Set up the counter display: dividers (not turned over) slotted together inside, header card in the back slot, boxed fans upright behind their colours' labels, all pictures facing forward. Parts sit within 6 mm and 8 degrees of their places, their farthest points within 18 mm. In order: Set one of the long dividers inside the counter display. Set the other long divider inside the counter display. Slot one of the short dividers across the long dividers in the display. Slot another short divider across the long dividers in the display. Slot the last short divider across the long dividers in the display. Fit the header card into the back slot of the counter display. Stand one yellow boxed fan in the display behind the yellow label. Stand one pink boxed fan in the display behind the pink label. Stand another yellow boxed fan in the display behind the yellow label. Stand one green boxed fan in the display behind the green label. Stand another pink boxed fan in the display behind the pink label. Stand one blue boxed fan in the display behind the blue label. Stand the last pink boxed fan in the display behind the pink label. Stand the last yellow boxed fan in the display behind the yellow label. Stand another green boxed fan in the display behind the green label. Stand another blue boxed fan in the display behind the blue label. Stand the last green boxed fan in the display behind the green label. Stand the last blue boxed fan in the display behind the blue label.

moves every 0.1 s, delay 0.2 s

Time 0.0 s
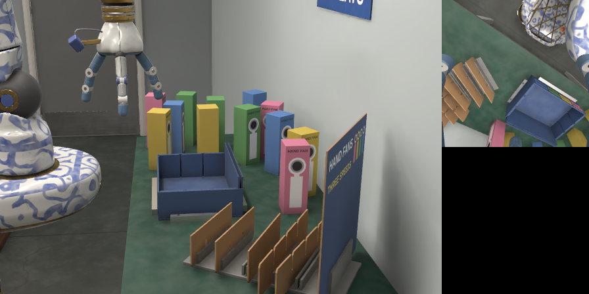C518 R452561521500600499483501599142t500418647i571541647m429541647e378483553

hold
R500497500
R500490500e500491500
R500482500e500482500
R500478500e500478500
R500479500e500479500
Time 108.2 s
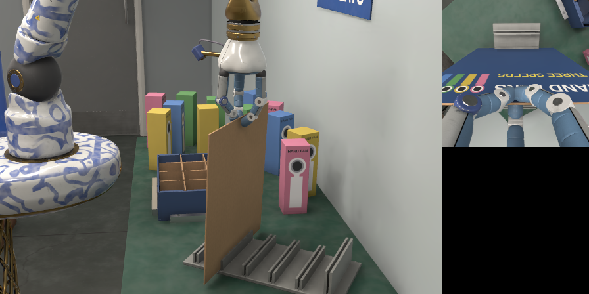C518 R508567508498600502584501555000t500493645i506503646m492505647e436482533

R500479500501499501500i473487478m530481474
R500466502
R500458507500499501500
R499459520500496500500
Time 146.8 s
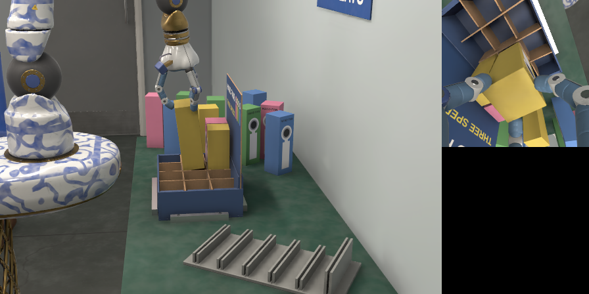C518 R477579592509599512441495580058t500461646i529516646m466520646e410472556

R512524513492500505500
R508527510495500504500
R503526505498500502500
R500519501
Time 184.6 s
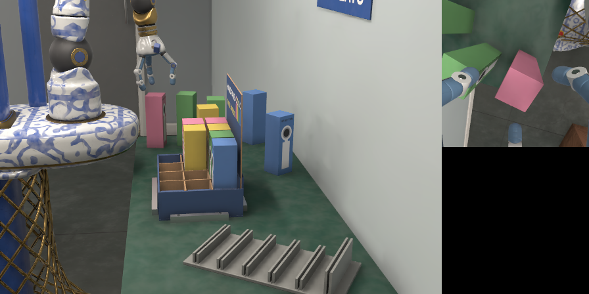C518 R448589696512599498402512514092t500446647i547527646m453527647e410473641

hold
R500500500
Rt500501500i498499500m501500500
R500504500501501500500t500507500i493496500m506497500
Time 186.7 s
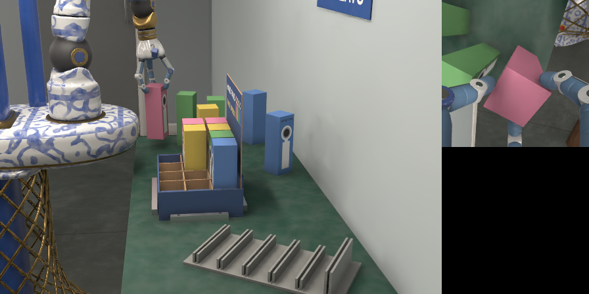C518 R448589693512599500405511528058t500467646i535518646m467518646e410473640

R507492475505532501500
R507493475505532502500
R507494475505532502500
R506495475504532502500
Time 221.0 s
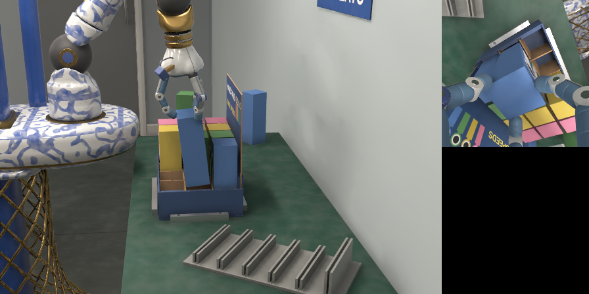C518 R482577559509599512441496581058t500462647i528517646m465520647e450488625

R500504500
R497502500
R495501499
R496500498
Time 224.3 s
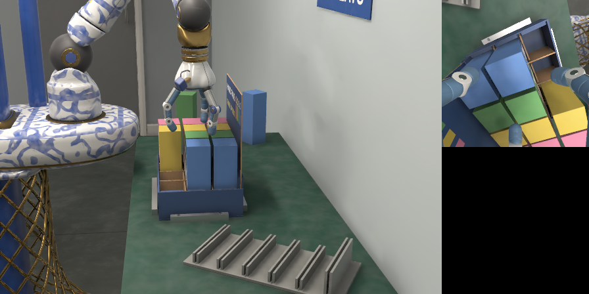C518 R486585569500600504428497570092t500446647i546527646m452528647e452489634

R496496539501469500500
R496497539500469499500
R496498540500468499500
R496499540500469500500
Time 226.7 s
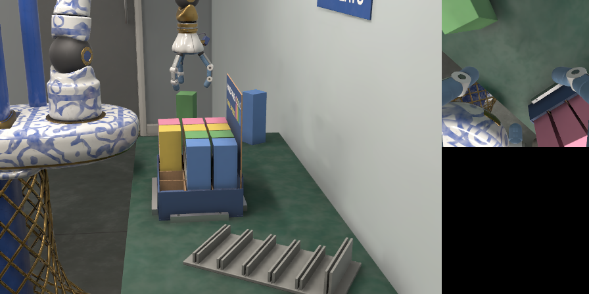C518 R476583672500600500549500413093t500446647i547527646m453528647e414474644

R497505539501469500500
R497507538501469500500
R496509538500470500500
R497514530500476499500
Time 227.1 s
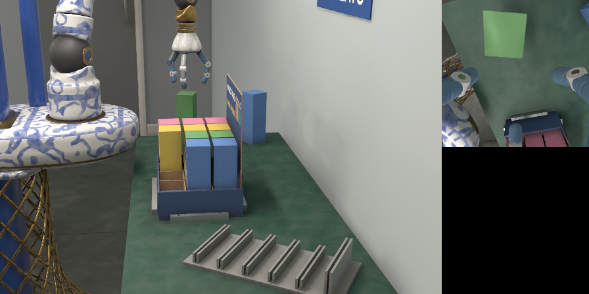C518 R474585688500600500583500445093t500446647i547527646m453528647e416477654

R498519519501484499500
R499514509501492500500
R500506503
hold
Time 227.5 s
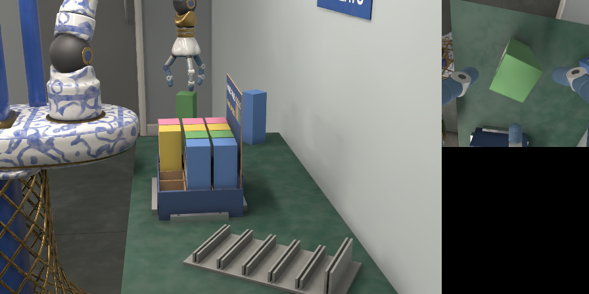C518 R473591701500600500598500478093t500446647i547527646m453528647e419480662

hold
hold
hold
R499503499t500505500i496497500m503498500
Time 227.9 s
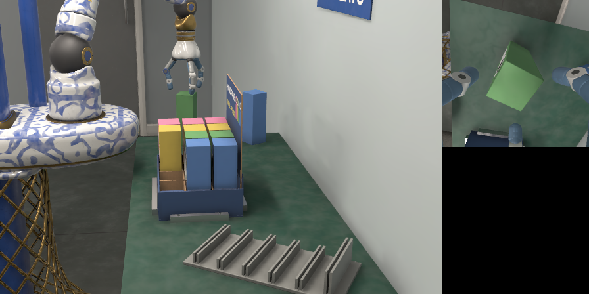C518 R473593702500600500598500480093t500446647i547527646m453528647e420481663

R498507499500499500500t500510500i491495500m508495500
R499510500t500512500i489494500m510494500
R500510500t500512500i489494500m510494500
R500508500t500512500i490494500m510494500
R500505500t500512500m511494500
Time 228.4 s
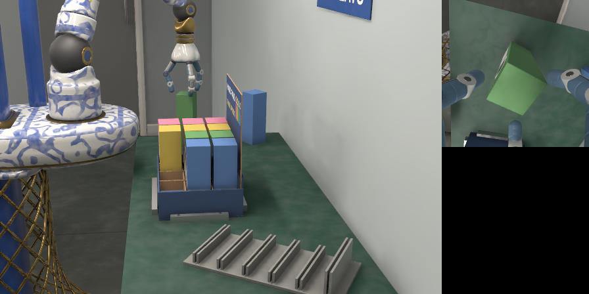C518 R472595702500600500598500481076t500455647i540523646m459524647e420482664

Rt500512500i502501500m500500499
Rt500501499i495498499m505498498
R500502500t500503498i490495498m509495497
Rt500504497i485492496m514492496
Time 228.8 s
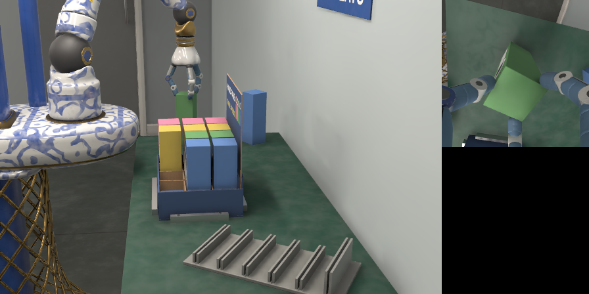C518 R472597702500600500598500481060t500467647i535520647m465520647e421482665

R500499499t500506498i487494497m513494497
R500491498
R501480496
R500469486500499500500
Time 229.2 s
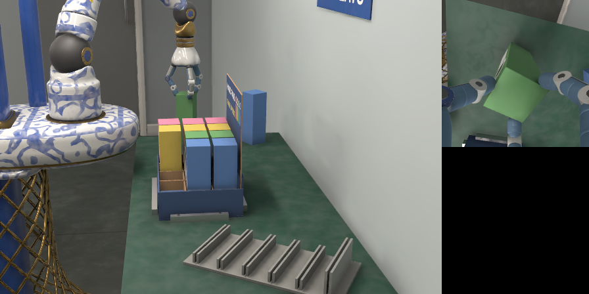C518 R472598702500600500598500481058t500467646i534518646m465519646e421482665

R498463474500498500500
R497463464501498500500
R496466459501498500500
R496469455500497500500
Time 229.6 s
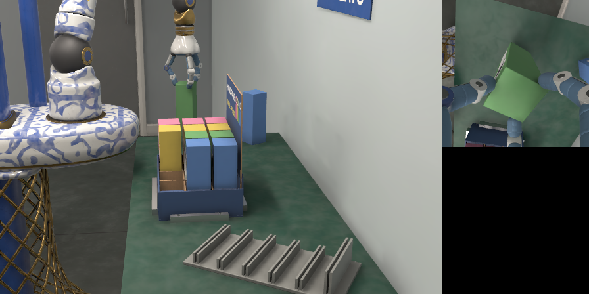C518 R472586696500600501598500482058t500467646i534518646m465519646e417477656

R496471454500497499500
R496473453500497499500i487496497m513496498
R496474453500497500500
R496474453499497500500
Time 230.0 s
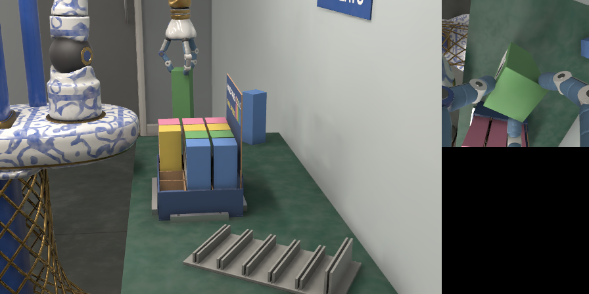C518 R471572678502600502599499486058t500467646i534518646m465519646e409472636

R496475452499497499500e481504459
R497476452500496499500e480506459
R497478451500496500500e480508464
R497479450500497500500
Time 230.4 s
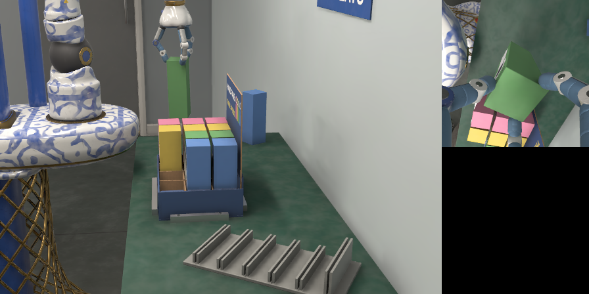C518 R469561657503600503600497491058t500467646i534519646m465519647e400472617

R496481450500497499500
R497482449499497499500
R497484449499497499500e482511479
R497487449500497499500e484511479
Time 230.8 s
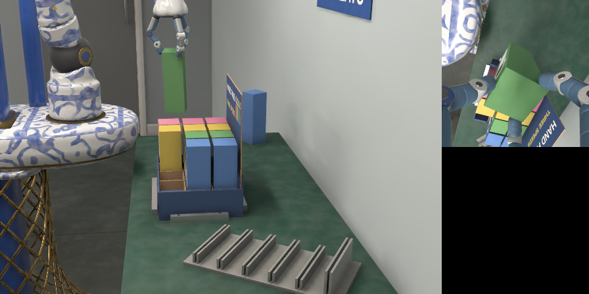C518 R467552636505600505600496496058t500467646i534519646m465519647e390476602

R497490447500496499500e486511482
R497492446499496499500e488510485
R498495446499497499500e490510486
R498498447500497499500e492510486
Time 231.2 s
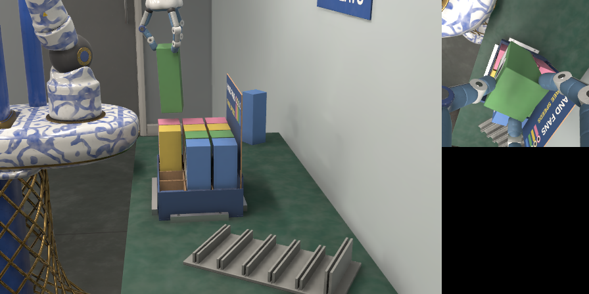C518 R466546613506600506600494501058t500467646i534519646m465519647e382481593

R498502447500497499500i486496497m514496497e494511485
R497508448499497499500e495511484
R497515450500497498500
R498527459501497498500
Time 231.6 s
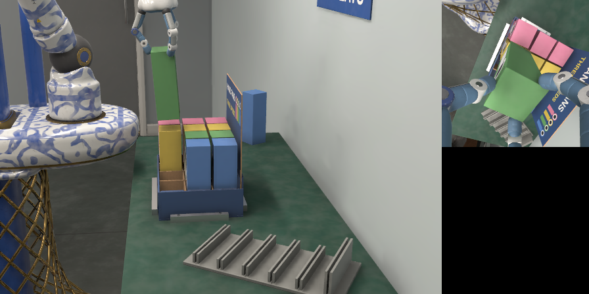C518 R465546590507599507600492505058t500467646i534519646m465519647e379486586

R499538470501498498500
R499545485501499499500e499513484
R499546497e500512486
R499539502500500499500e501508490
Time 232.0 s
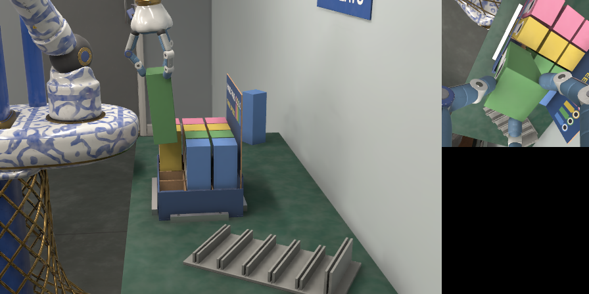C518 R464557572509599509599490509058t500467646i534519646m465519647e377492578

R500528503e502505494
R500515501e501503497
R500504500500500500500e500501499
Re500499500
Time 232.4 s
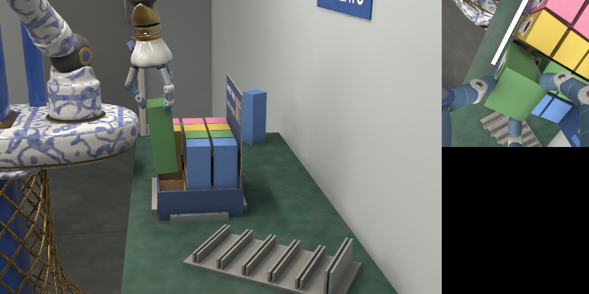C518 R463574571510599510599489509058t500467646i534519646m465519647e378496573

hold
R500499501
R503500505500499499500
R506501508500498498500
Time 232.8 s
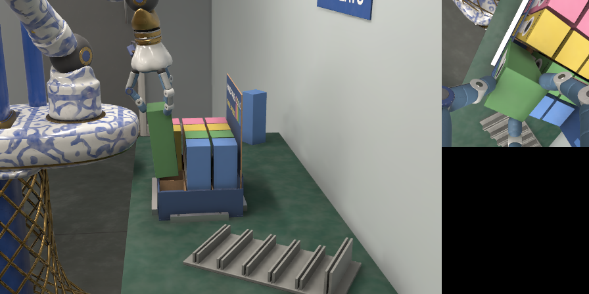C518 R463575571510599510599489509058t500467646i534519646m465519647e378496573

R506502506
R503503503
R501504501t500504499i486496497m514496497
R500503500
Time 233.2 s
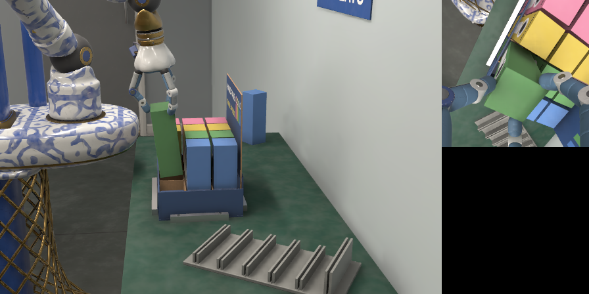C518 R465576574511599510599488511058t500467646i534519646m465519647e379496573

R497502499
R495500499
R496500498m514497497
R499501497
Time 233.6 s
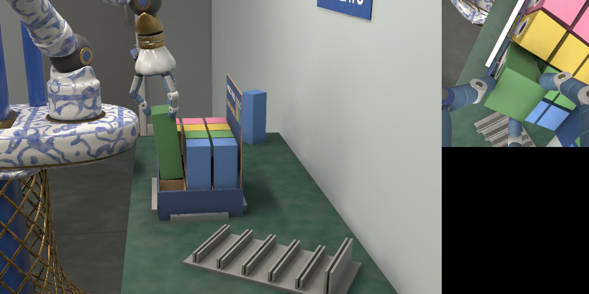C518 R465578574511599510599488511058t500467646i534519646m465519647e379496572

R504505500499500502500i486497497
R507510505497500504500
R511517509495500505500
R512523509495500506500
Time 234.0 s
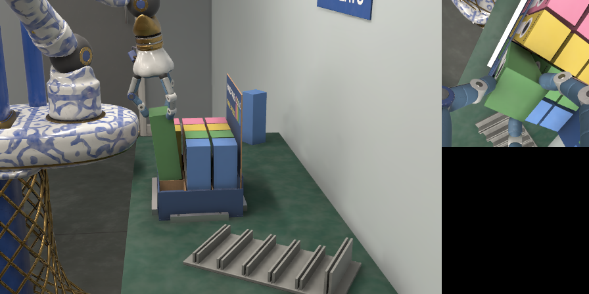C518 R465579573510599510599489511058t500467646i534519646m466520647e380496572

R508526507497500505500
R504525504498500502500
R500518502
R500511501500500500500
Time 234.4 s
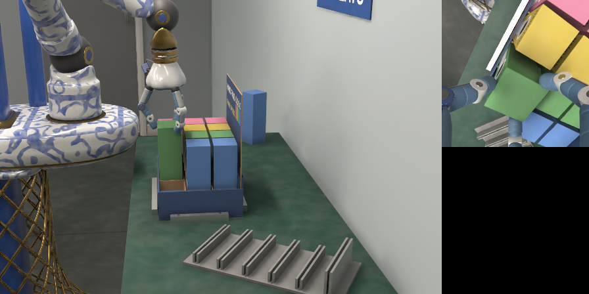C518 R469589576502600504599497511058t500467646i534520646m466520647e393494571

R500505500
Rt500503499
hold
hold
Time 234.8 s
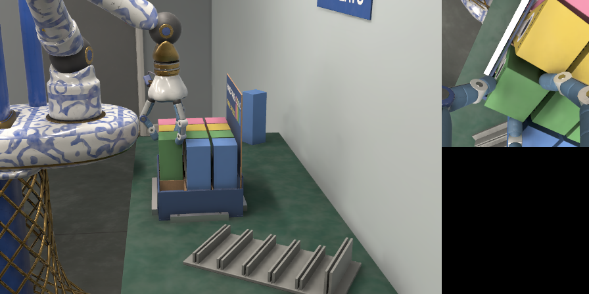C518 R469595577502600503599498511058t500467646i534520646m466520647e396495570

R500500499i489497498m511498498
R500500498t500501500i496499500m504499500
R501499498t500499500i501500500m499500500
R501498498t500498500i501501500m499501500
Rt500498500i501501500m499501500
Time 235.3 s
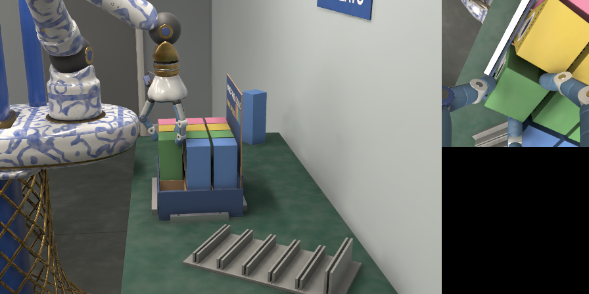C518 R469595576502600503599498511059t500467646i534520647m465520647e396496569

Rt500497500i501501500m498501500
Rt500493500i504503499m495503499
Rt500491500i505504499
Rt500496501i503502500m501500500
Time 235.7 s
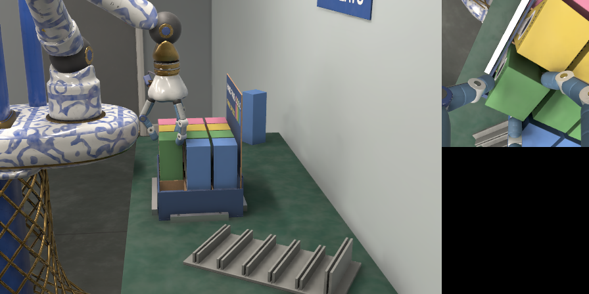C518 R470594576502600503599498511064t500464646i537521647m463521647e396496569

R500493500t500494500i506504500m497502500
R500484501t500490500i512507500m493505500
R500474501t500489500
R499466500i505502500m495503500
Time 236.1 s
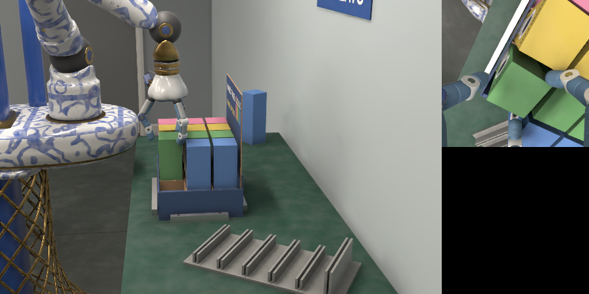C518 R470593576502600503599498511075t500457647i541524646m460523647e396495570

R500461500i498499500e487493511
R500458500e488494510
R500463500e491494509
R500472500i499499500e495495507
